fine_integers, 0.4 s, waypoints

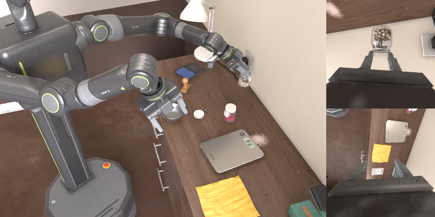R 659 127 407, 7 33 -94, 22 92 33, 78. L 519 708 200, 56 46 -69, -65 76 -3, 40. Camera 1159 -299 1038, -58 46 -67, 67 74 -7
65931,12729,40694,3597,30440,5224,7800,51879,70759,19990,-8240,22025,3202,4028

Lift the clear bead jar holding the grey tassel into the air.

69365,12598,31848,8724,28771,10703,7800,56281,55533,18816,-3354,22748,302,3448
